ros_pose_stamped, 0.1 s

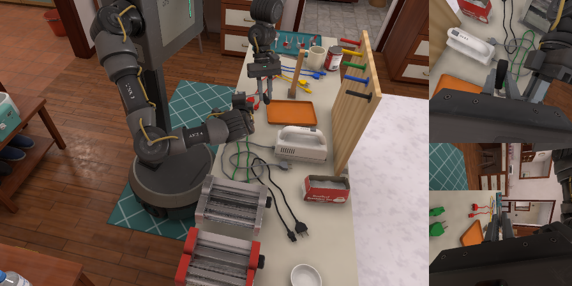R 421 -46 185, -41 89 -20, -25 10 96, 8. L 514 -38 215, 34 -37 -86, -82 -57 -8, 20. Camera 759 -851 888, -33 58 -74, 87 49 0
right_pose: {position: {x: 0.4215, y: -0.0462, z: 0.1846}, orientation: {x: 0.234, y: -0.738, z: -0.628, w: 0.079}}
right_gripper: {position: 0.0083}
left_pose: {position: {x: 0.5140, y: -0.0383, z: 0.2154}, orientation: {x: 0.851, y: -0.456, z: 0.246, w: 0.087}}
left_gripper: {position: 0.0198}

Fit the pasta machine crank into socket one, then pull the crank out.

right_pose: {position: {x: 0.4214, y: -0.0465, z: 0.1842}, orientation: {x: 0.233, y: -0.738, z: -0.628, w: 0.080}}
right_gripper: {position: 0.0003}
left_pose: {position: {x: 0.5140, y: -0.0384, z: 0.2163}, orientation: {x: 0.851, y: -0.456, z: 0.246, w: 0.088}}
left_gripper: {position: 0.0418}
